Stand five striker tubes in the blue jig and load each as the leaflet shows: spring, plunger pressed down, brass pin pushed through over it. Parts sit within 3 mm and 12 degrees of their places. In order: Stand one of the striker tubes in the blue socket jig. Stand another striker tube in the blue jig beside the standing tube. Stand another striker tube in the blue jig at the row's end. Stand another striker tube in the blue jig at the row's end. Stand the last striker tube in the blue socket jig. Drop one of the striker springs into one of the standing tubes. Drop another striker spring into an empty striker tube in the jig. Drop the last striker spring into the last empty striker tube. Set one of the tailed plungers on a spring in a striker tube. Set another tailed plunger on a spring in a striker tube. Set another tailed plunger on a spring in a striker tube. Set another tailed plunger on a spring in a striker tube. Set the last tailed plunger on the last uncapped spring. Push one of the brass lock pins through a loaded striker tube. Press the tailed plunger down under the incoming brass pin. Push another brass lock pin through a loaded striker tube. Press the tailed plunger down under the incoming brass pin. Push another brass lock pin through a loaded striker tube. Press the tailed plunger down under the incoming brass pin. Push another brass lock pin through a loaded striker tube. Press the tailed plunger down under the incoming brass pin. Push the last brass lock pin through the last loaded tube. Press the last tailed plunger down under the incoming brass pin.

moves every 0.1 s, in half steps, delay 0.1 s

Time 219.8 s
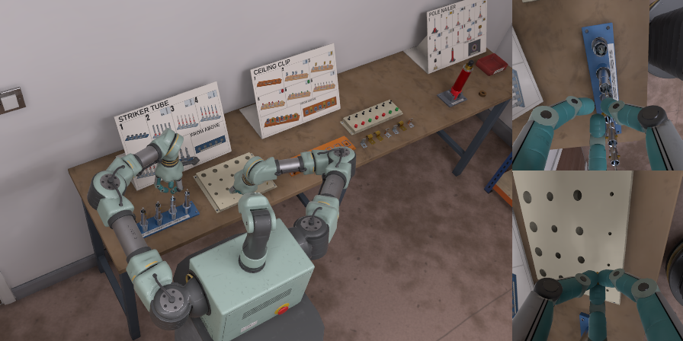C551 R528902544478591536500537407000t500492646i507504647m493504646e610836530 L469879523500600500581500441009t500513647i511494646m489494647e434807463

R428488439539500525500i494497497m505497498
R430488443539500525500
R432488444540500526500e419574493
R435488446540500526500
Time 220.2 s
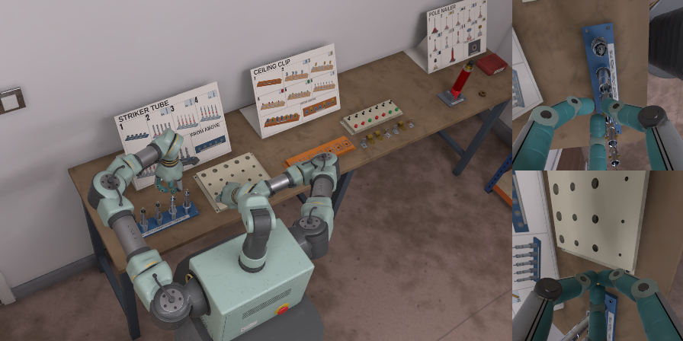C551 R515900534466576555493557418000t500492646i507504647m493504647e598847531 L469879523500600500581500441009t500513647i511494646m489494647e434807463

R437486447540500526500
R436488449539500525500
R436488449539500525500
R436488449540500523500
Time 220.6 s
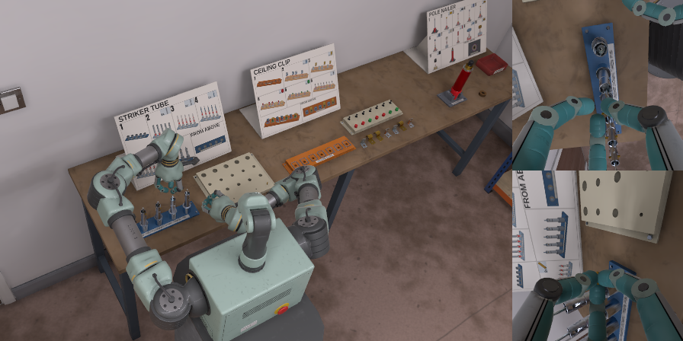C551 R503897526455554571483573434000t500492646i507504647m493504647e584862527 L469879523500600500581500441009t500513647i511494646m489494647e434807463

R437488450540500523500e425566458 L499498497
R438490455540500523500e425550461 L499506497
R439494463537500524500e428536468 L500516496
R439496472535500523500e433524471 L500522496
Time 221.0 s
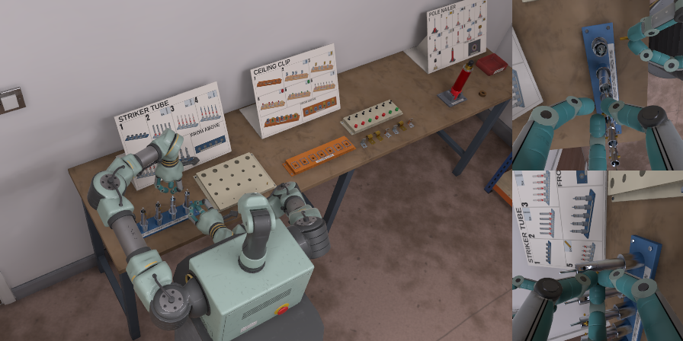C551 R491895518449529581471583453000t500492646i507504647m493504647e571875518 L469879523500600500581500441009t500513647i511494646m489494647e434807463

R442498479532500521500e437514476 L500522496
R452498486525500516500 L501520498
R466500490518500512500 L501518498
R483498494 L501512498500498500500
